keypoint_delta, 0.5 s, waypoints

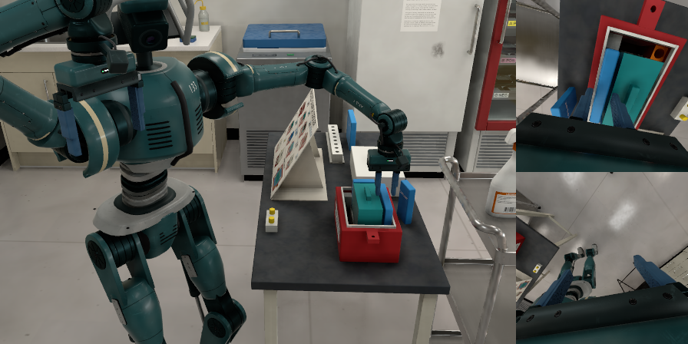R -242 309 736, 0 100 0, -63 0 -78, 110. L 348 719 1259, 1 100 0, -100 1 7, 33. Base. Camera 880, -1 46 89, 100 2 0

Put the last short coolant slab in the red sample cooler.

R500500500 L516445515443500520553500480 B500500500
